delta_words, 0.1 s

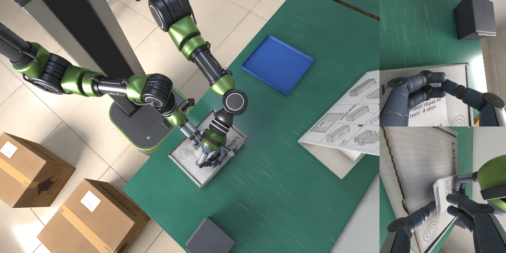R -56 734 201, 56 61 -56, 43 -79 -43, 14, tips 0 -17 145, 12 15 147, -12 14 147. L -9 752 115, -13 82 -56, -74 -46 -50, 0, tips 0 6 128, 12 -3 130, -12 -1 127. Base. Camera 846, -10 94 32, 99 11 0

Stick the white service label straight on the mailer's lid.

R left 8 down 2 away 7 tipaway 0 open 1t500500501i500500500m500500500 L left 3 down 9 tipnear 1 tipleft 1t500499500i500500500m500495504 B500500500
